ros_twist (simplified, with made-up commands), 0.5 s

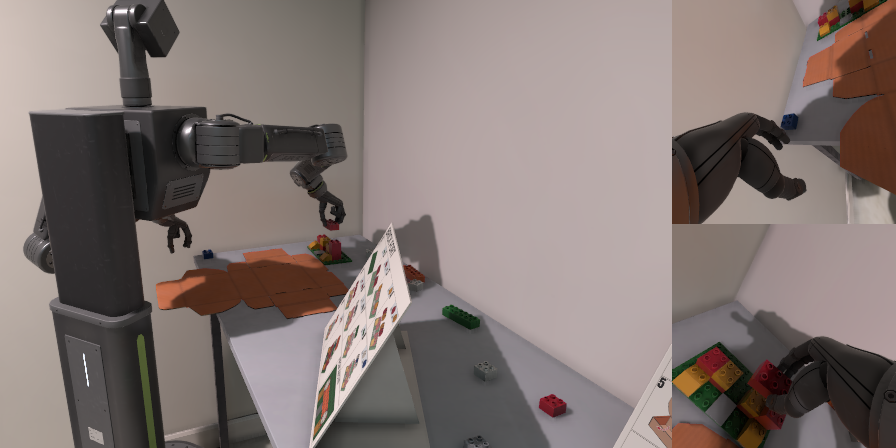R 640 -181 118, -1 0 -100, 78 -62 -1, 27, tips 13 18 104, 20 58 105, 5 58 105, -9 36 47, -18 35 43. L 342 199 68, 0 0 -100, -100 0 0, 49, tips 13 -8 104, 20 -70 106, 5 -70 105, -8 -34 55, -18 -33 50. Base. Camera -798 -928 570, 86 44 -27, 45 -89 0

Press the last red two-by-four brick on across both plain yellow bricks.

right_twist: {linear: {x: 0.009, y: 0.004, z: -0.044}, angular: {x: 0.00, y: 0.00, z: -0.08}}
right_gripper: {position: 0.012}
right_thumb: {thumb_x: 0.000, thumb_y: 0.000, thumb_z: 0.000}
right_index: {index_x: 0.000, index_y: 0.000, index_z: 0.000}
right_middle: {middle_x: 0.000, middle_y: 0.000, middle_z: 0.000}
right_ring: {ring_x: 0.000, ring_y: 0.000, ring_z: 0.000}
right_little: {little_x: 0.000, little_y: 0.000, little_z: 0.000}
left_twist: {linear: {x: 0.000, y: 0.000, z: 0.000}, angular: {x: 0.00, y: 0.00, z: 0.00}}
left_gripper: {position: 0.049}
left_thumb: {thumb_x: 0.000, thumb_y: 0.000, thumb_z: 0.000}
left_index: {index_x: 0.000, index_y: 0.000, index_z: 0.000}
left_middle: {middle_x: 0.000, middle_y: 0.000, middle_z: 0.000}
left_ring: {ring_x: 0.000, ring_y: 0.000, ring_z: 0.000}
left_little: {little_x: 0.000, little_y: 0.000, little_z: 0.000}
cmd_vel: {linear: {x: 0.000, y: 0.000}, angular: {z: 0.000}}
